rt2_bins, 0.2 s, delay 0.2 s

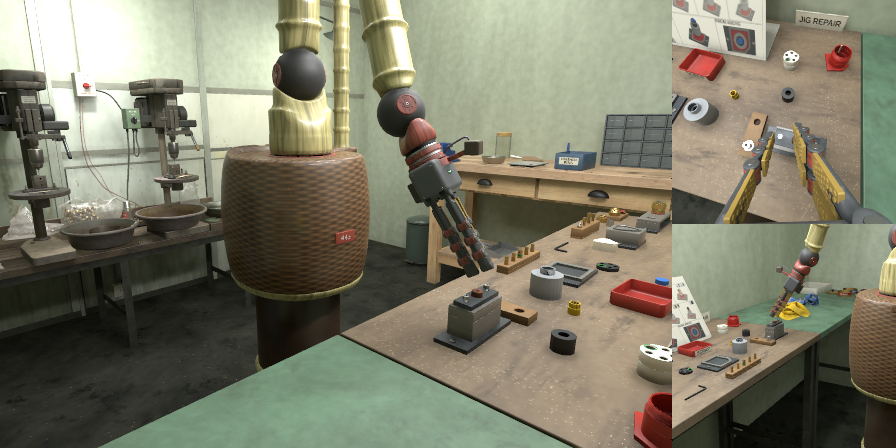R 579 -40 944, 49 17 -85, 33 -94 0, 30. Base. Camera 963 -682 1174, -74 63 -23, 65 76 -1

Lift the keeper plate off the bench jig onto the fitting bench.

0 130 127 129 124 140 127 197 128 128 128
